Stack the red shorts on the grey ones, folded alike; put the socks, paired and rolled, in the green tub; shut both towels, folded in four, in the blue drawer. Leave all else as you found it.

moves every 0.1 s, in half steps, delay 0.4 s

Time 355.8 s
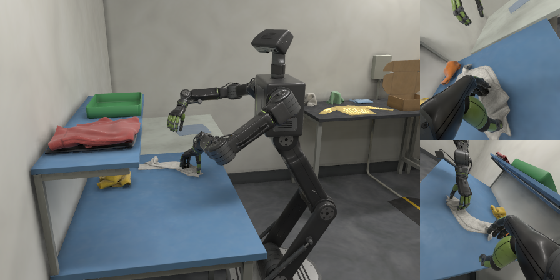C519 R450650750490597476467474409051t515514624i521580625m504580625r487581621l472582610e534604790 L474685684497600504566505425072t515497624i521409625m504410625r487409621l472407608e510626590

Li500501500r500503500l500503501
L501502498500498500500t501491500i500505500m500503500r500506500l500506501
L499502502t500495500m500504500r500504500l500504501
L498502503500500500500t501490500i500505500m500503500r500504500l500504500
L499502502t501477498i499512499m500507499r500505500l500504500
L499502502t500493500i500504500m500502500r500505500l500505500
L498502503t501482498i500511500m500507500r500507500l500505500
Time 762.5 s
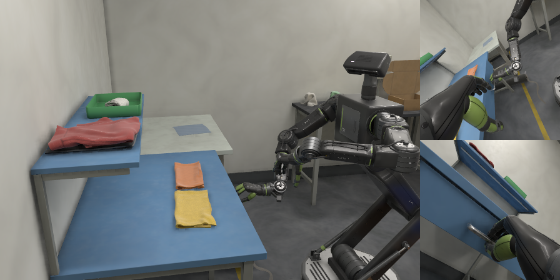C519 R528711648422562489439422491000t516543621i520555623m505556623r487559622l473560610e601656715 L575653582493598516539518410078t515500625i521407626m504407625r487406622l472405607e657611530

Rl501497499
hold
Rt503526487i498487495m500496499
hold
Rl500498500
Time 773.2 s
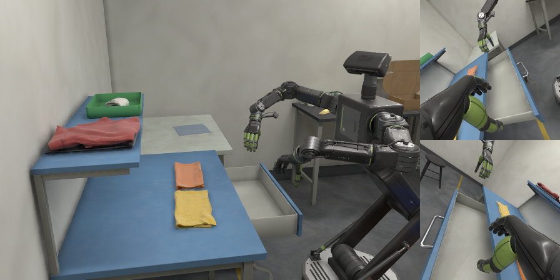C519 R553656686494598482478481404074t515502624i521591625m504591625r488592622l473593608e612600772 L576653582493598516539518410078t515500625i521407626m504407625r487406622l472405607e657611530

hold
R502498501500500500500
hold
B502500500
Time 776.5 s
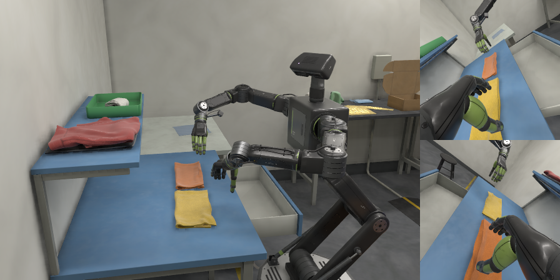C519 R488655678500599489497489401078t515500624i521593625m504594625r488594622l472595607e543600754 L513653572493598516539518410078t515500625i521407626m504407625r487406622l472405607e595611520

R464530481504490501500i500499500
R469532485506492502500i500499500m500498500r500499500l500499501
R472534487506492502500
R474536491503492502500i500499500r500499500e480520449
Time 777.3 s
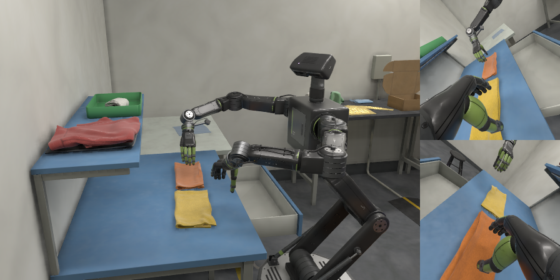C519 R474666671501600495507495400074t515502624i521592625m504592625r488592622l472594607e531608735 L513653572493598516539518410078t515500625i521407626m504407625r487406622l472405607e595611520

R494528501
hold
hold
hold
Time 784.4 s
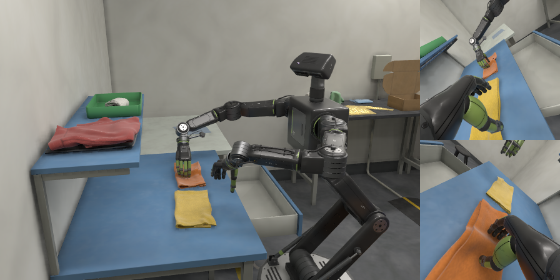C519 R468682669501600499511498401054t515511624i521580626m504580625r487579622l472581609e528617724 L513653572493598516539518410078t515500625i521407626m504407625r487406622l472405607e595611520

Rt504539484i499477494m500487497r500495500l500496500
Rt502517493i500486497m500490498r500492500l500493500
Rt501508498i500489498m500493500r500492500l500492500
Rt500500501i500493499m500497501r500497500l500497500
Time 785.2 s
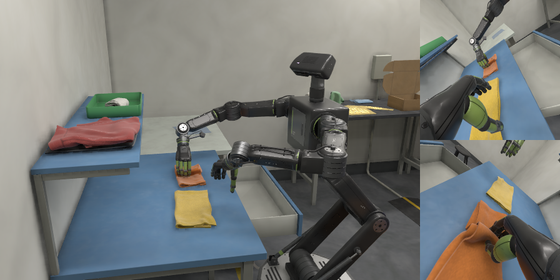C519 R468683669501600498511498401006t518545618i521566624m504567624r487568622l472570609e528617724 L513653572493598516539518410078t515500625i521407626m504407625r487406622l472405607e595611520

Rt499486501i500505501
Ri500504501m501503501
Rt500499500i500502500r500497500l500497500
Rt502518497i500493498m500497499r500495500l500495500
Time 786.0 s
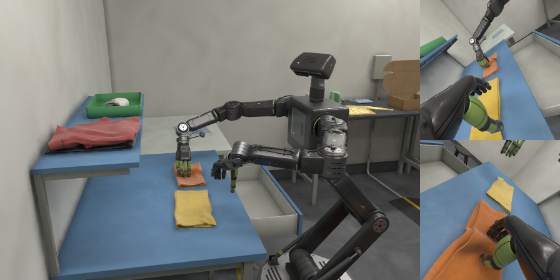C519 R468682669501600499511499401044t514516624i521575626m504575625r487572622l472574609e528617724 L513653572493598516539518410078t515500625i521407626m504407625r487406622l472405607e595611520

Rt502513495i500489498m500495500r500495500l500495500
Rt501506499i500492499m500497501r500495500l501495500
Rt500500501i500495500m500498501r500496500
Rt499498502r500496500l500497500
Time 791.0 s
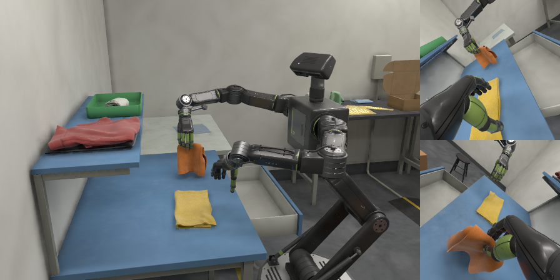C519 R471647670500600500513500401009t515535625i521560625m504559626r487554621l472555610e530597731 L513653572493598516539518410078t515500625i521407626m504407625r487406622l472405607e595611520

Rm500499500
hold
hold
Rt500502499
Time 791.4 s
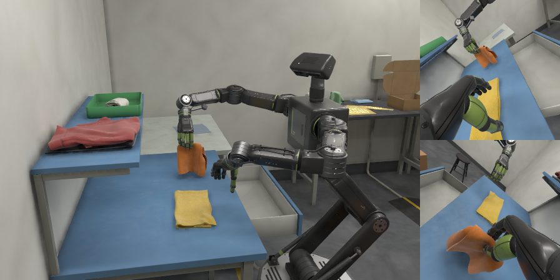C519 R471647670500600500513500401009t516535625i521560625m504559626r487554621l472555610e530597731 L513653572493598516539518410078t515500625i522407626m504407625r487406622l472405607e595611520

hold
hold
hold
Rt500505499
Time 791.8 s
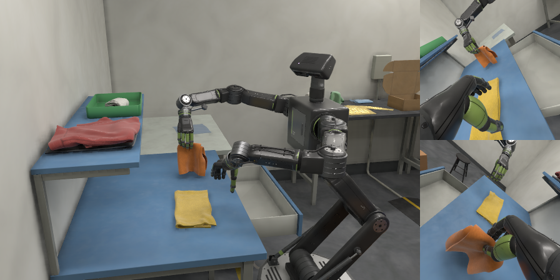C519 R471647670500600500513500401009t515535625i521560625m503559626r487554621l472555610e530597731 L513653572493598516539518410078t515500625i521407626m504407625r487406622l472405607e595611520

Rt500506499i499497500m501499499
hold
Rt500505499
Rt500504499
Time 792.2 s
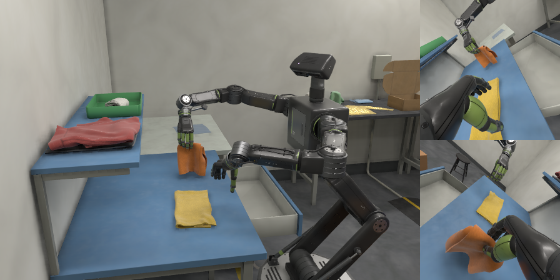C519 R471647670500600500513500401010t515535624i521560625m503559626r487554621l472555610e530597731 L513653572493598516539518410078t515500625i521407626m504407625r487406622l472405607e595611520

Rr500499500
Rt500503499i500498499
hold
hold
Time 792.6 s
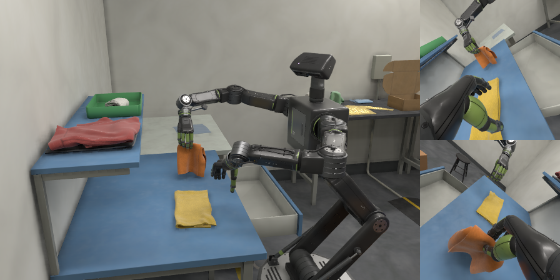C519 R471647670500600500513500401009t515536625i521560626m504559625r487554621l472555610e530597731 L513653572493598516539518410078t515500625i521407626m504407625r487406622l472405607e595611520

hold
hold
hold
hold
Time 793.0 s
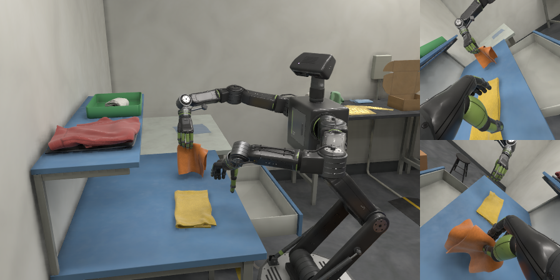C519 R471647670500600500513500401009t515535625i521560626m504559625r487553621l472555610e530597731 L513653572493598516539518410078t515500625i521407626m504407625r487406622l472405607e595611520

hold
hold
hold
Rt500503500
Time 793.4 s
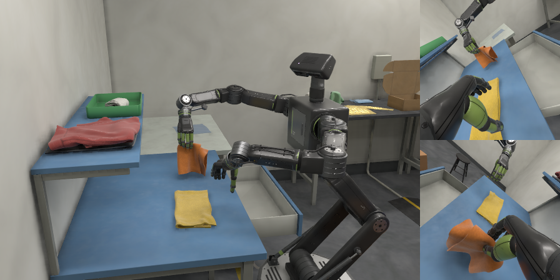C519 R471647670500600500513500401009t515535625i521560626m504559625r487553621l472555610e530597731 L513653572493598516539518410078t515500625i521407626m504407625r487406622l472405607e595611520

hold
hold
Rt500503499
Rl500499500
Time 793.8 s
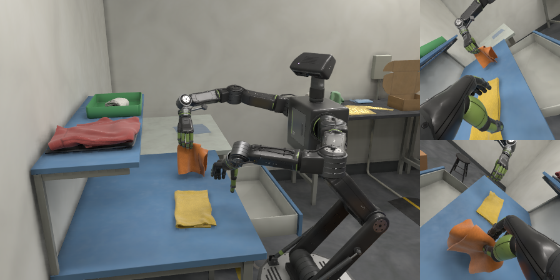C519 R471647670500600500513500401009t515535625i521560626m504559625r487553621l472555610e530597731 L513653572493598516539518410078t515500625i522407626m504407625r487406622l472405607e595611520

hold
hold
hold
hold
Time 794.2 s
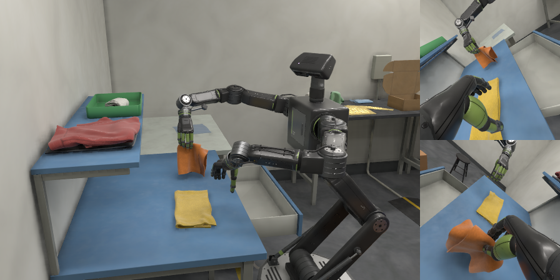C519 R471647670500600500513500401009t515535625i521560626m504559625r487553621l472555610e530597731 L513653572493598516539518410078t515500625i521407626m504407625r487406622l472405607e595611520

hold
hold
hold
hold
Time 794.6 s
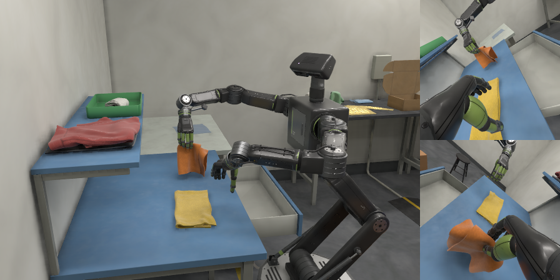C519 R471647670500600500513500401009t515535625i521560626m504559625r487553621l472554610e530597731 L513653572493598516539518410078t515500625i521407626m504407625r487406622l472405607e595611520

hold
R524490490
R544484480500498500500
R552480476
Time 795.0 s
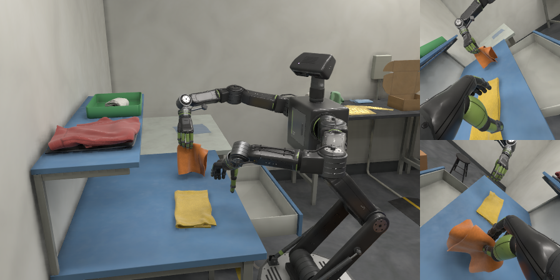C519 R471647670500600500513500401009t515535625i521560626m504559625r487553621l472554610e530597731 L513653572493598516539518410078t515500625i521407626m504407625r487406622l472405607e595611520

R552482473
R550486472e509480511
R550488472498498499500
R550490472
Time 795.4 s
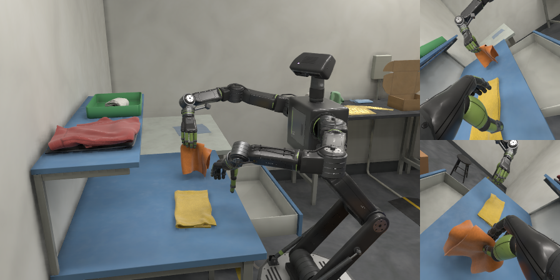C519 R477645667500600501513501401009t515535625i521560626m504559625r487553621l472554610e531595733 L513653572493598516539518410078t515500625i521407626m504407625r487406622l472405607e595611520

R550492472
R550494472
R549496469
R548496468e502486497
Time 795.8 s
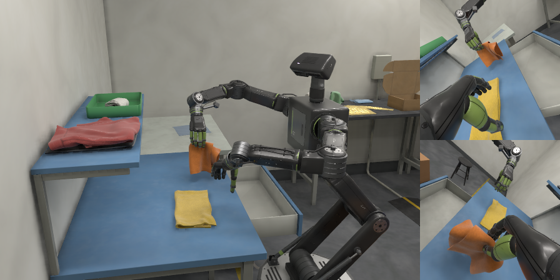C519 R488642660500600500514500401009t515535625i521560626m504559625r487553621l472554610e534591737 L513653572493598516539518410078t515500625i521407626m504407625r487406622l472405607e595611520

R548496468e502482494
R548496468e500484490
R549496466e500486490
R549496466e499486487
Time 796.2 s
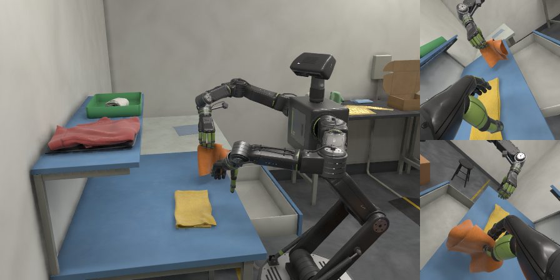C519 R499642653500600500514500401009t515535625i521560626m504559625r487553621l472554610e535589739 L513653572493598516539518410078t515500625i521407626m504407625r487406622l472405607e595611520

R548498468e499484484
R548496468
R546496467
R546498467
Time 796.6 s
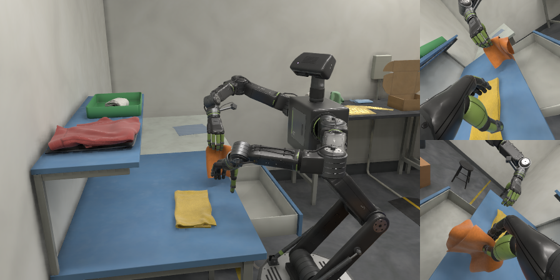C519 R509641646500600500514500401009t515535625i521560626m504559625r487553621l472554610e536585737 L513653572493598516539518410078t515500625i521407626m504407625r487406622l472405607e595611520

R546498467
R549500466497500500500
R550502465496500499500e500478473
R550504465
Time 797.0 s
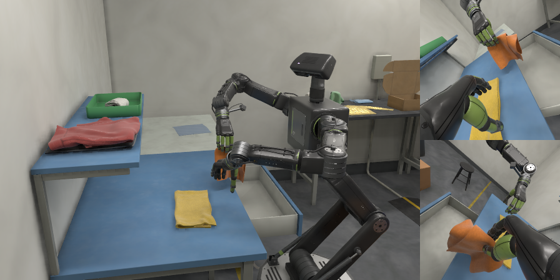C519 R519641638500600500514500401009t515535625i521560626m504559625r487553621l472554610e536582733 L513653572493598516539518410078t515500625i522407626m504407625r487406622l472405607e594611520

R549504466496500499500
R549506466
R547508465496500499500
R545510466
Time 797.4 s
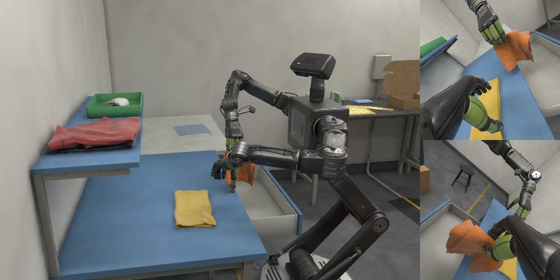C519 R529642630500600499514499401009t515535625i521560626m504559625r487553621l472554610e535577728 L513653572493598516539518410078t515500625i521407626m504407625r487406622l472405607e594611520

R542512469497500500500
R537514470496500499500e506478455
R532516469493500500500
R529524469491500499500
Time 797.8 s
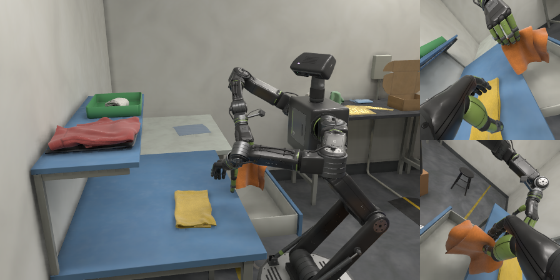C519 R539644622501600496514496401009t515535625i521560626m504559625r487553621l472554610e535573720 L513653572493598516539518410078t515500625i521407626m504407625r487406622l472405607e594611520

R528532471488500499500
R525542472487500498500
R524548473487500498500
R520550480487500498500e532472407
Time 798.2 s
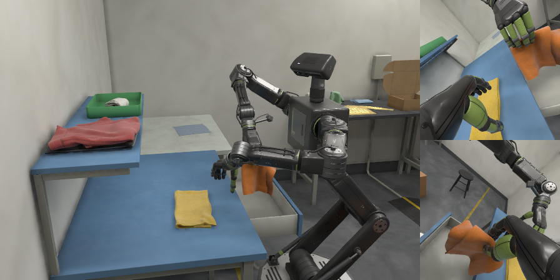C519 R547648614501600493514493401009t515535625i521560626m504559625r487553621l472554610e536568710 L513653572493598516539518410078t515500625i521407626m504407625r487406622l472405607e594611520

R515550486486500499500e519494422
R509552491483500500500e492528450
R501554498478500499500e470554476
R500556503477500498500e456576500
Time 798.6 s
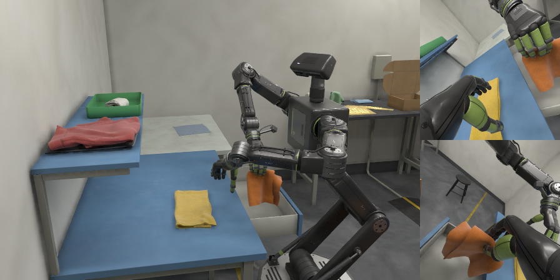C519 R552658607503599484514484402009t515535625i521560626m504559625r487553621l472554610e539564696 L513653572493598516539518410078t515500625i521407626m504407625r487406622l472405607e594611520

R502554504478502496500e451590517
R503534502487502498500e468564514
hold
hold
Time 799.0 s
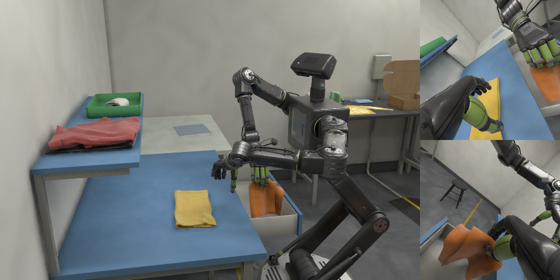C519 R554670605505595471515470406009t515535625i521560626m504559625r487553621l472554610e538568685 L513653572493598516539518410078t515500625i521407626m504407625r487406622l472405607e594611520

hold
hold
R500498503
hold
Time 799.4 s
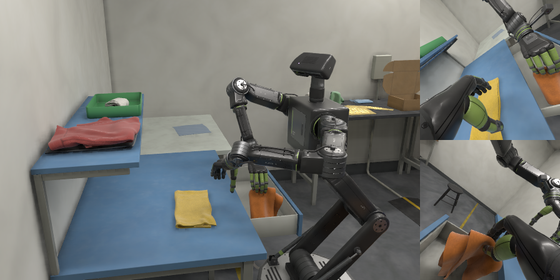C519 R554676605506593463513462408009t515535625i521560626m504559625r487553621l472554610e531581688 L513653572493598516539518410078t515500625i521407626m504407625r487406622l472405607e594611520

hold
hold
hold
hold
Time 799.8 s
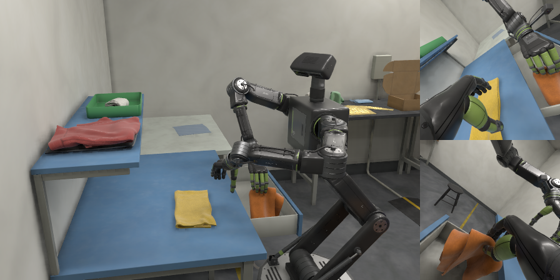C519 R554676605506593463513463408009t515535625i521560626m504559625r487553621l472554610e531581687 L513653572493598516539518410078t515500625i521407626m504407625r487406622l472405607e594611520

hold
hold
hold
hold
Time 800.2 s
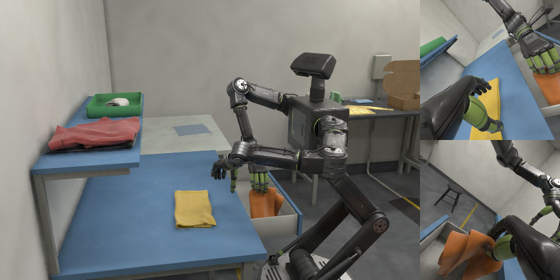C519 R554676605506593463513463408009t515535625i521560626m504559625r487553621l472554610e531581687 L513653572493598516539518410078t515500625i521407626m504407625r487406622l472405607e594611520

hold
hold
hold
hold
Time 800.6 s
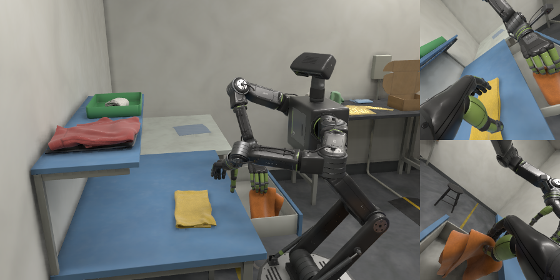C519 R554676605506593463513463408009t515535625i521560626m504559625r487553621l472554610e531581687 L513653572493598516539518410078t515500625i521407626m504407625r487406622l472405607e594611520

hold
hold
hold
hold
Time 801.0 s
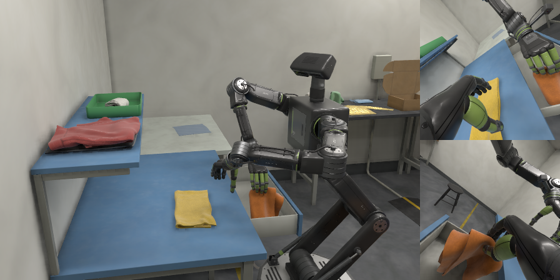C519 R554676605506593463513463408009t515535625i521560626m504559625r487553621l472554610e531581687 L513653572493598516539518410078t515500625i521407626m504407625r487406622l472405607e594611520

hold
hold
hold
hold
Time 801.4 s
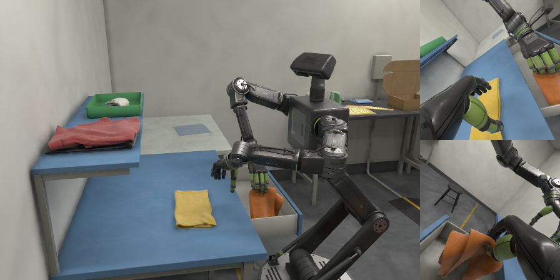C519 R554676605506593463513463408009t515535625i521560626m504559625r487553621l472554610e531581687 L513653572493598516539518410078t515500625i521407626m504407625r487406622l472405607e594611520

hold
hold
hold
R500512507493500500500e483534520
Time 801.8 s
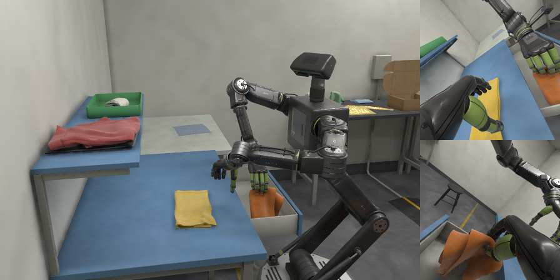C519 R554676605506593463513463408009t515535625i521560626m504559625r487553621l472554610e531581687 L513653572493598516539518410078t515500625i521407626m504407625r487406622l472405607e594611520

R501526513487500498500e471566541
R498528516487500498500e472574549
R499524519487500498500e479568549
R498520523488500499500e485562551
R500516527490500500500e489558559
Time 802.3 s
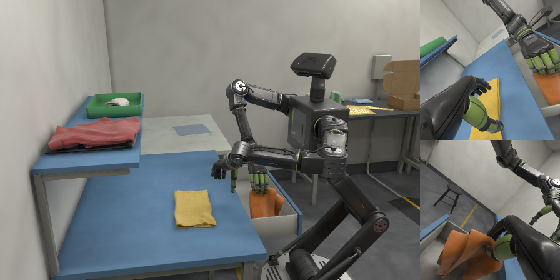C519 R554678605506591460513460409009t515535625i521560626m504559625r487553621l472554610e530583689 L513653572493598516539518410078t515500625i521407626m504407625r487406622l472405607e594611520

R499514532491500499500e495562568
R497514535491500499500e500560572
R497514535493500500500e507560572
R497514532494500498500e512560568
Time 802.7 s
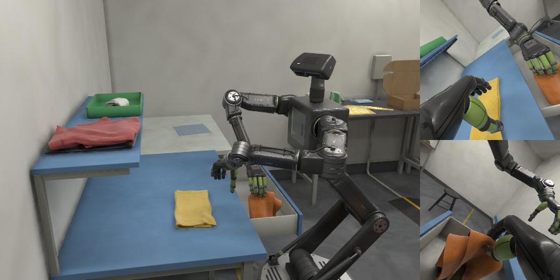C519 R553683609507587452513451414009t515535625i521560626m504559625r487553621l472554610e525598700 L513653572493598516539518410078t515500625i521407626m504407625r487406622l472405607e594611520

R498516530494500498500e516556563
R499516529493500500500e519552553
R499514529491500499500e517536542
R497518528494500498500e515528531
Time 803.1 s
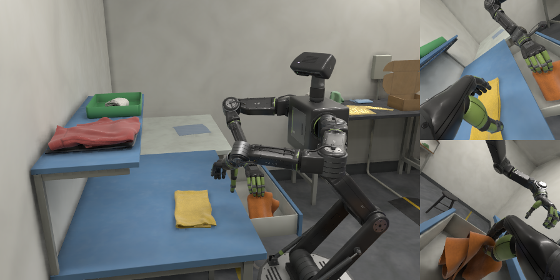C519 R552686616508584447512446417009t515535625i521560626m504559625r487553621l472554610e525611716 L513652572493598516539518410078t515500625i521407626m504407625r487406622l472405607e594610520

R497520528494500498500e512522524
R499520529493500500500e510516520
R500518527493500500500e510514517
R498518526496500499500e512516518
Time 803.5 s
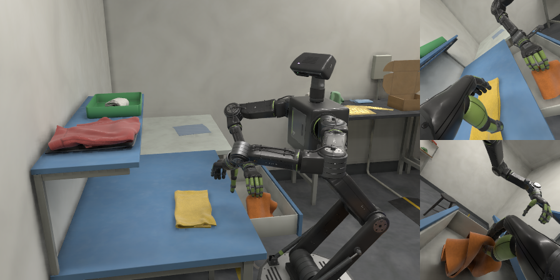C519 R551690621509581442512442420009t515535625i521560626m504559625r487553621l472554610e529622728 L513653572493598516539518410078t515500625i522407626m504407625r487406622l472405607e594611520

R498520526496498499500e512518518
R497522525496500499500e513520517
R498522523496500499500e512520514
R499520522496500499500e512520514
